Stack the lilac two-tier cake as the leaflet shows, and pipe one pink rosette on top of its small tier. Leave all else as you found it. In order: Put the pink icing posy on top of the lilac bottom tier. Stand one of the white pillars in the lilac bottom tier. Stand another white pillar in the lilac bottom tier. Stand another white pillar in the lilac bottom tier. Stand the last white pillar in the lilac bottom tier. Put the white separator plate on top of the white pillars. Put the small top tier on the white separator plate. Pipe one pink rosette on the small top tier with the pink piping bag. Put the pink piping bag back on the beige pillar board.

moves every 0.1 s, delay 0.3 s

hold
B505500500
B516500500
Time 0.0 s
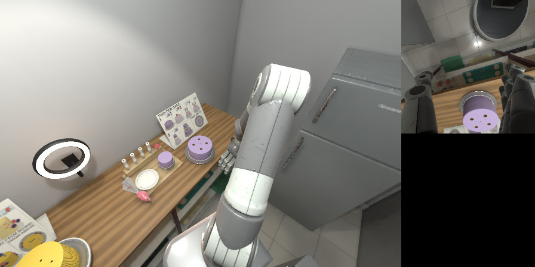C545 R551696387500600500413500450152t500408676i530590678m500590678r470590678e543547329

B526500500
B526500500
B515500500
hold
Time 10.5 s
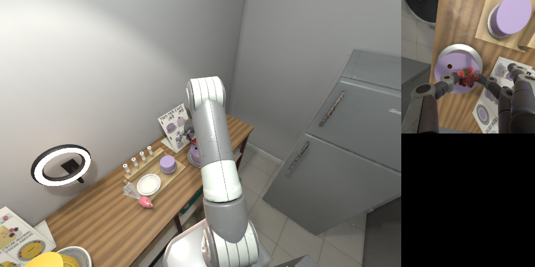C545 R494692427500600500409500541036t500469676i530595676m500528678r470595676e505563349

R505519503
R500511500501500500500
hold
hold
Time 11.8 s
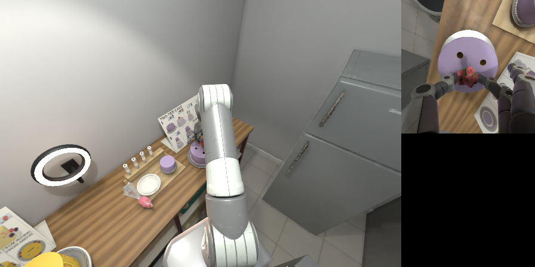C545 R502703432500600500407500535036t500469676i530595676m500528678r470595676e510571356

R500505500
R500505500
R500505500
R500505500
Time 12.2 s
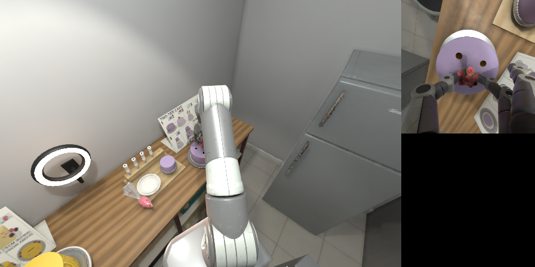C545 R502705432500600500407500535036t500469676i530595676m500528678r470595676e510573356

R500505500
R500505500
R500504500
R500504500
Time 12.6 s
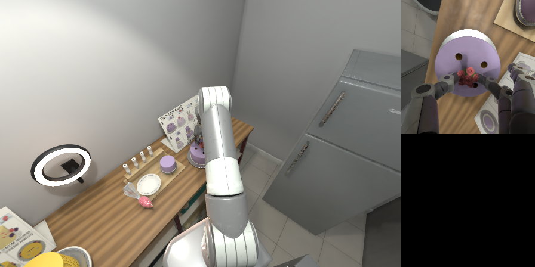C545 R503708432500600500406500535036t500469676i530595676m500528678r470595676e510574357

R500505500
R500506500
R500504500
hold
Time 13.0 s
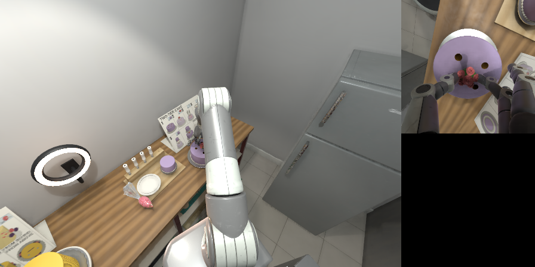C545 R503710432500600500406500535036t500469676i530595676m500528678r470595676e510575358

hold
Rt500508498m500489497
Rt500503499m500496499
R500499499t500499500m500501500
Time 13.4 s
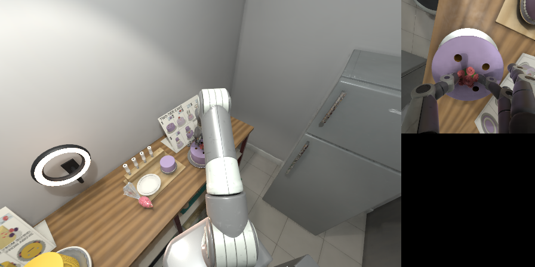C545 R503711432500600500406500535036t500469676i530595676m500528678r470595676e510576358

Rt500498500m500502500
Rt500497500m500503500
R500498500t500496500m500504500
R500489500t500492500i500514492m500507500r500514492
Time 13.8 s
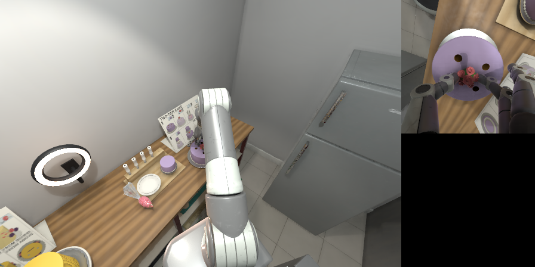C545 R503711432500600500406500535039t500468676i530595676m500530678r470595676e510576358

R500477500t500503500i500530480m500497500r500530480
R499463500i500526483m500494499r500526483
R496456498499499500500t500503500i500516488m500497500r500516488
R483462492499497500500t500502500m500498500
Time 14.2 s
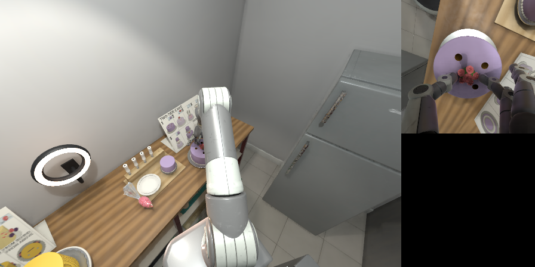C545 R503706432500600501407500535048t500463676i530609669m500535678r470609669e510572356

R467474486499495500500t500505499i500498501m500492498r500498501
R456486482500493500500t500502500i500502498m500498500r500502498
R452495481500492500500t500506499i500501499m500493499r500501499
R452499480499491500500t500499500i500503497m500503501r500503497
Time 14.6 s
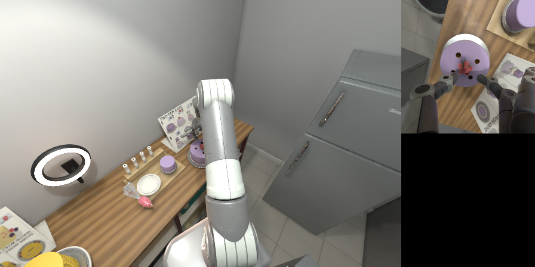C545 R495690428499600500405499531037t500468676i530621661m500528677r470621661e507563349

R451499480499491501500t500499501i500505496m500503501r500505496
R451499479500492501500t500498501i500505496r500505496
R451499479500492501500e477497490
R451499480500492501500i500504496r500504496
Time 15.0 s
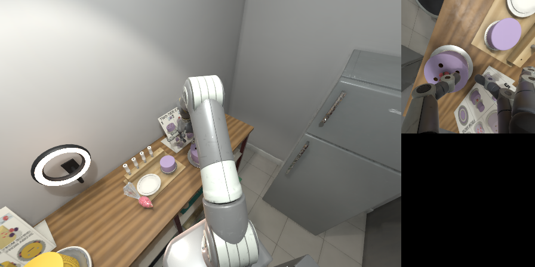C545 R473688419499600500402499518034t500470675i530619662m500527677r470619662e499559345

R451499480500492501500i500502498r500502498
R452498480500491501500
R452498479500491501500
R451499480500492501500
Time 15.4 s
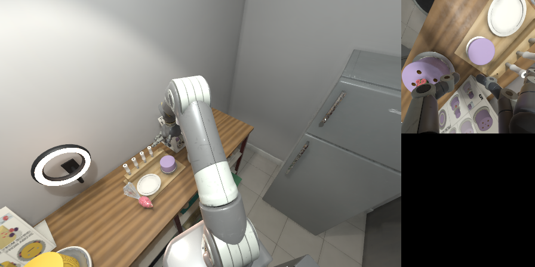C545 R454688412498600500400498507036t500469676i530624658m500528678r470624658e491559342

R451499480500492500500
R451499480500492500500
R451499480500492501500
R452498480500491501500
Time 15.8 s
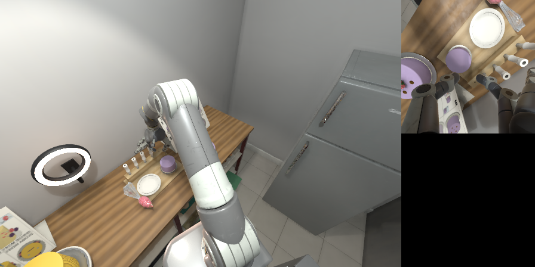C545 R430687401497600500400497493036t500469676i530624657m500528678r470624657e480560338

R452499479500491501500
R451499480500492501500
R452499480500492501500
R456503482500492501500
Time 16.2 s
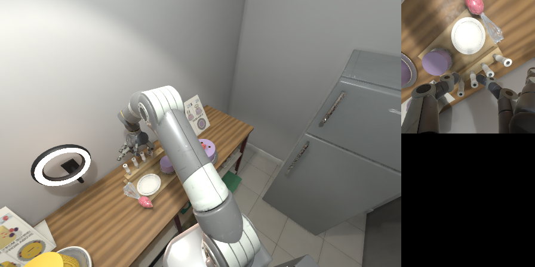C545 R408687392497600499402496479036t500469676i530624657m500528678r470624657e470564335

R461509484500493501500
R475514490500496501500
R490516496
R499510499
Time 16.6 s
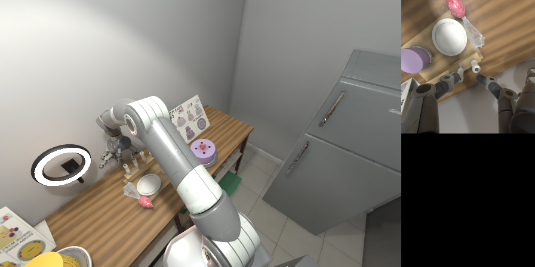C545 R388688384496600498405496468036t500469676i530624657m500528678r470624657e460572333

hold
hold
hold
R501509501
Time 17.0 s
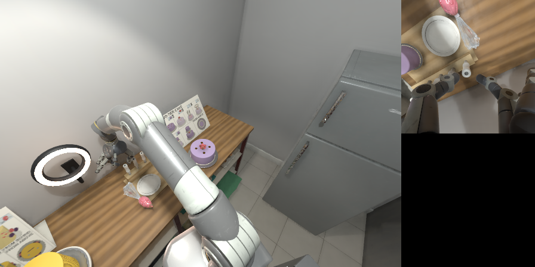C545 R385693383496600498406495467036t500469676i530624657m500528678r470624657e458575333

R501517501
R501518501
R500514501
R501508500
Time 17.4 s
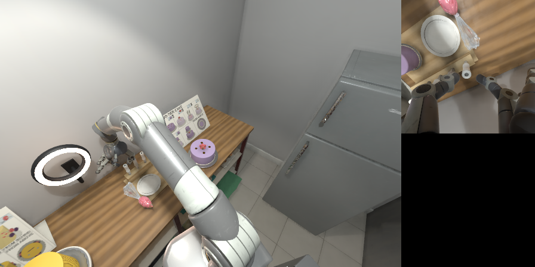C545 R385697383496600498406495467036t500469676i530624657m500528678r470624657e457577334

hold
R500500500
Rt500505500m500496500
Rt500512500m500488500
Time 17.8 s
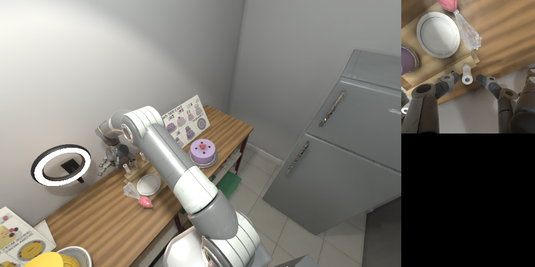C545 R385701383496600498406495467036t500469676i530624657m500528678r470624657e457579335

Rt500503500m500499500
Rt500505498i500498502m500494498r500498502
Rt500509497i500493506m500488496r500493506
Rt500513496m500481494
Ri500492506r500492506
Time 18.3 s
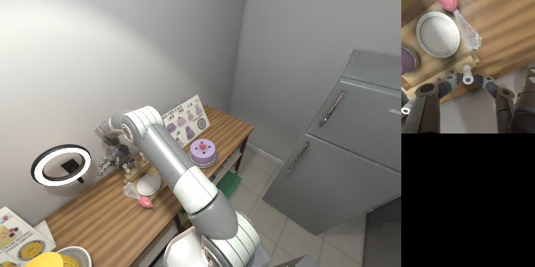C545 R385701383495600498406495467024t500475676i530625657m500523678r470624657e457579335

Ri500492506r500492506
Ri500492506r500492506
Ri500492505r500492505
Ri500492505r500492505
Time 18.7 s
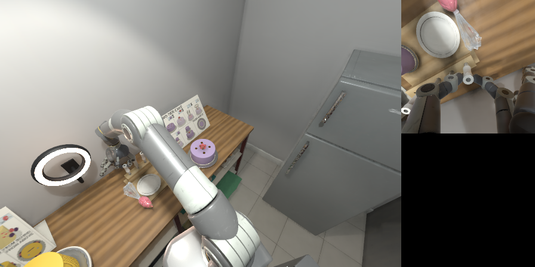C545 R385701383495600498406495467018t500478675i530616664m500520677r470616664e457579335

R500498500i500492505r500492505
R500489500i500492505r500492505
R500478500
R501467500
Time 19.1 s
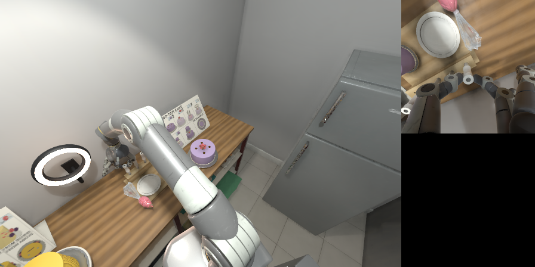C545 R385701383495600498406495467018t500478675i530606671m500520677r470606671e457579335

R501460499
R500454500
R500451500
R500449500
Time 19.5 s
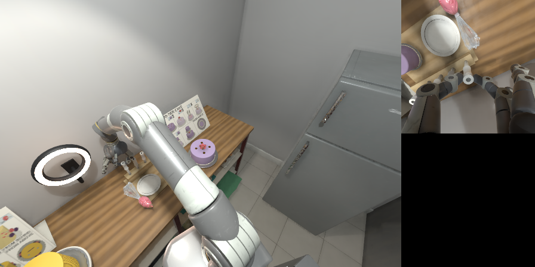C545 R385689383495600499406495467018t500478675i530600675m500520677r470600675e460572332

R502450501
R512454505
R523461510
R536477515
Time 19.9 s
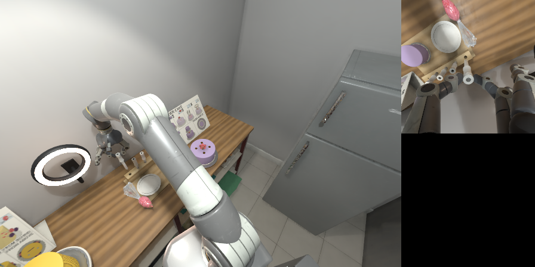C545 R385667383495600499406495467018t500478675i530599675m500520677r470599675e464563328

R545492518
R548501519
R548502519
R549502518
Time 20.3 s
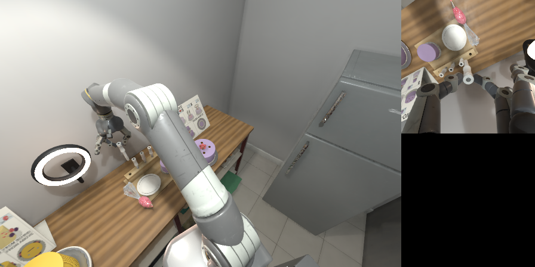C545 R398654388495600499406495467018t500478675i530599675m500520677r470599675e474554327

R549501519
R549502519
R548502519
R548502518
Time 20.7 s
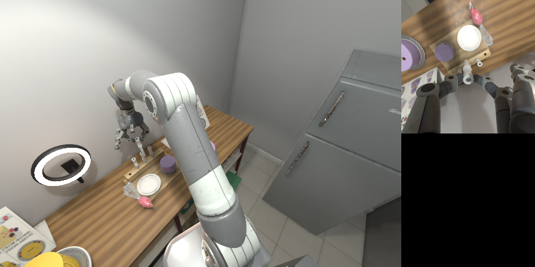C545 R419654396495600499406495467018t500478675i530599675m500520677r470599675e485549328

R548501519
R548502519
R548502519
R548502519
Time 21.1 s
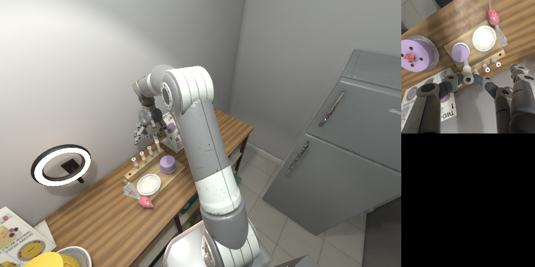C545 R441655405495600498406495467018t500478675i530599675m500520677r470599675e495547330

R548501519
R548502519
R548502519
R548504519
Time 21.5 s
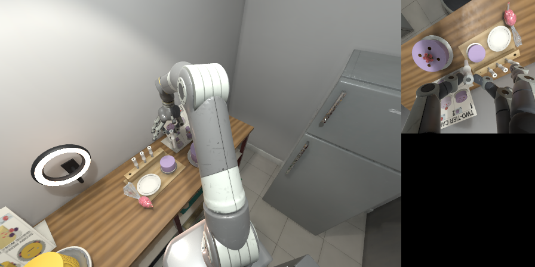C545 R463656413495600498406495467018t500478675i530599675m500520677r470599675e503546332

R548507518
R547510518e514508511
R546512518e514510512
R545516518e516513514
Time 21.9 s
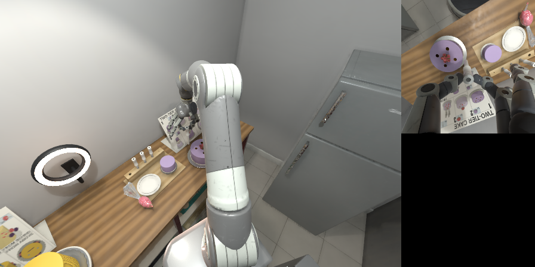C545 R484658422495600498406495467018t500478675i530599675m500520677r470599675e511549336

R544519517e517515515
R536526514e514516515
R526531510e510516515
R513528505
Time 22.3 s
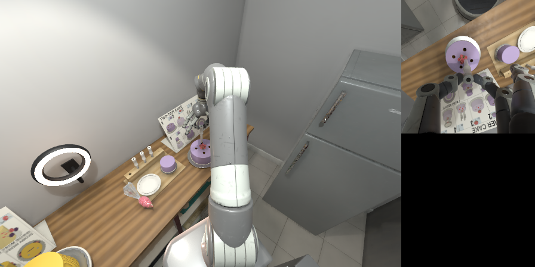C545 R505664430495600498406495467018t500478675i530599675m500520677r470599675e518554343

R504521501
R500510499
hold
hold
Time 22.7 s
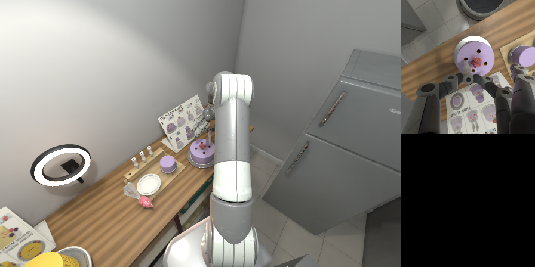C545 R514676433495600498406495467018t500478675i530599675m500520677r470599675e521561348

R500500500
hold
R499502500
R499504500
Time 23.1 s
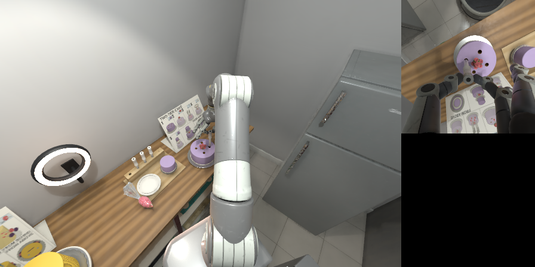C545 R515678433495600498406495467018t500478675i530599675m500520677r470599675e521561348

R499506500
R500505500
R500505500
R500505500
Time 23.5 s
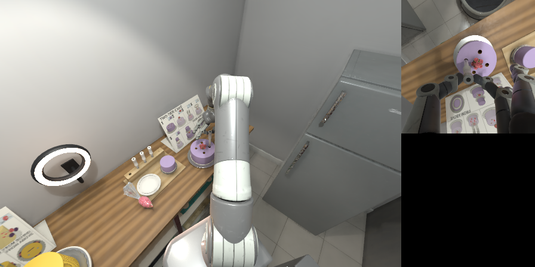C545 R514679433495600498406495467018t500478675i530599675m500520677r470599675e521561349

hold
hold
hold
R500510500
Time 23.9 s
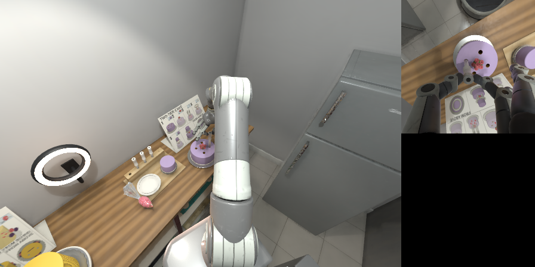C545 R514681434495600498406495467018t500478675i530599675m500520677r470599675e521562350

R500521500
R500529500
R500531500
R500529500
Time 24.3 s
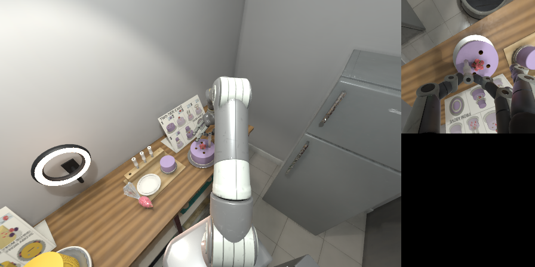C545 R514686434496600498406495467018t500478675i530599675m500520677r470599675e521564351

R500523500
R501516500
R500511499
R500505500
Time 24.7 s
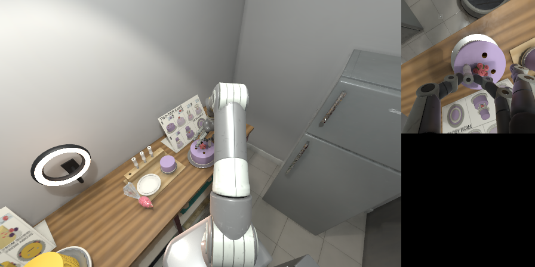C545 R514699434496600498406495467018t500478675i530599675m500520677r470599675e522571356

hold
hold
Rt500507498m500488496
R500500500t500502500m500496499
Rt500499500m500501500
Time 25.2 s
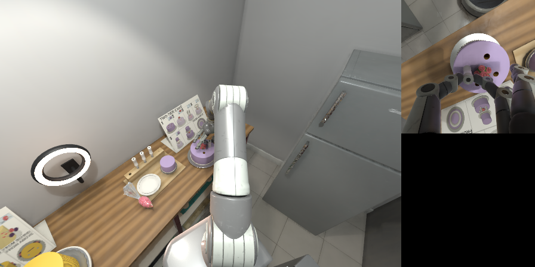C545 R514701434495600498406495467020t500477676i530599675m500520678r470599675e522572357

Rt500498500m500502500
Rt500497500m500503500
R500498500t500496500m500504500
R500489500t500494500i500512492m500506500r500512492
R499478499i500518488m500505500r500518488
R497466499t500496500i500519487r500519487
R491460497i500514490m500502500r500514490
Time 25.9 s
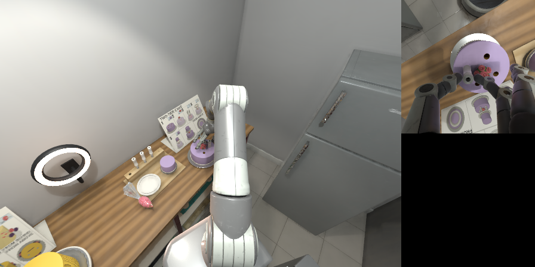C545 R514699434495600498406495467029t500473676i530602674m500525678r470602674e522571356

R475472492i500508493r500508493
R459489487i500504496r500504496
R451498485i500503497r500503497
R450500484
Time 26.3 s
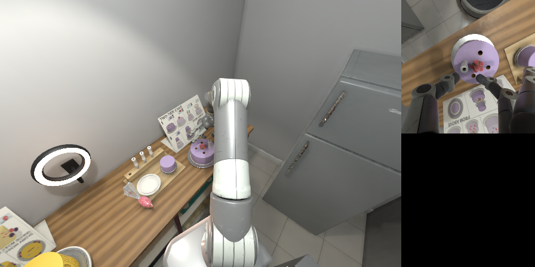C545 R509685432495600499406495467036t500469676i530622660m500528678r470622660e519563350

R451500483
R451501484
R451501484
R451501484
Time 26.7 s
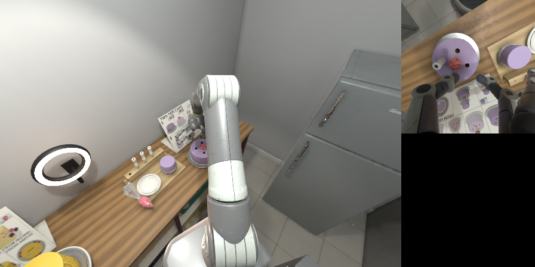C545 R487684425496600499406495467036t500469676i530624657m500529678r470624657e509559347

R452500484
R452500484e475501494
R452501485e474502494
R451501484
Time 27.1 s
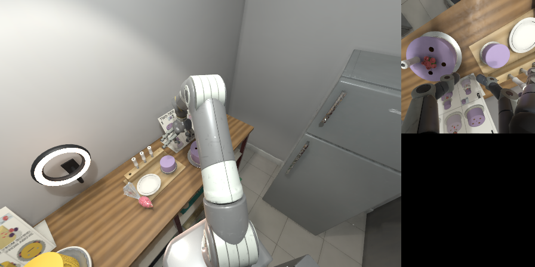C545 R465685418496600498406495467036t500469676i530624657m500529678r470624657e499559344

R452501484
R452501484
R451501484
R451500484
